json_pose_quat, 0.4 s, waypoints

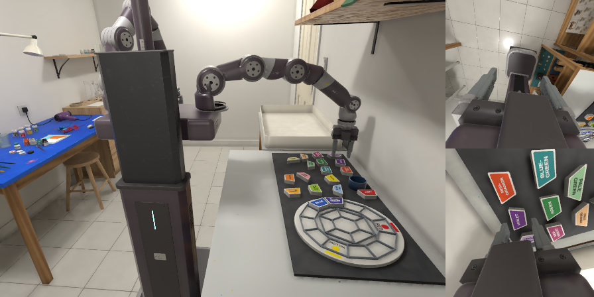R 150 -734 881, 0 1 -100, 18 98 1, 49. L 343 71 1023, 0 0 -100, 0 -100 0, 94. Base. Camera -909 -353 1342, 92 12 -38, 11 -99 -4
{"right": {"position": [0.150, -0.734, 0.881], "rotation": [0.001, -0.089, -0.996, -0.006], "gripper": 0.049}, "left": {"position": [0.343, 0.071, 1.023], "rotation": [0.000, -1.000, 0.000, 0.000], "gripper": 0.094}, "base": [0.000, 0.000, 0.000]}

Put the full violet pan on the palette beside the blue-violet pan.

{"right": {"position": [0.147, -0.734, 0.850], "rotation": [0.002, -0.089, -0.996, -0.003]}}
